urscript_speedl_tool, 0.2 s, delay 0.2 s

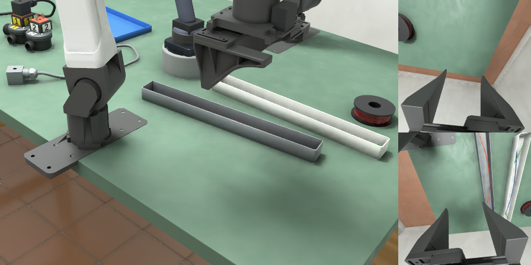R 48 301 615, 3 100 1, 57 -3 82, 75. L 495 305 881, 8 100 -1, 63 -4 78, 75. Camera 1264, 3 55 83, 100 -5 0

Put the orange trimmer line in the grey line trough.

speedl(in_tool([0.001, -0.015, -0.002, 0.00, 0.02, -0.10]), a=5) # right
rq_move(0) # right
speedl(in_tool([0.000, 0.000, 0.000, 0.00, 0.00, 0.00]), a=5) # left
rq_move(0) # left
